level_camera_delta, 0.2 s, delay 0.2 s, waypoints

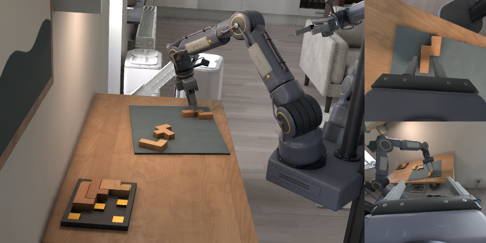R 521 465 2117, -87 27 -40, -33 28 90, 110. L 92 732 1935, 29 95 8, 28 0 -96, 40. Base. Camera 1597, 3 38 92, 100 -7 0

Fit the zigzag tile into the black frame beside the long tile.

R500500499500500500500 L500520500 B500500500
